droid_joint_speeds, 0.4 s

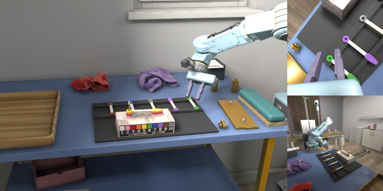R joints -36 60 -69 112 -48 -98 -96, 611 30 75, 41 48 -77, 77 -64 1, 29. Torso joints 438. Camera 960 1059 547, -16 -90 -41, -99 17 1

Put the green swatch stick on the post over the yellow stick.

[0.10, 0.01, 0.03, 0.04, -0.06, -0.24, -0.22, 0.60, -0.001]
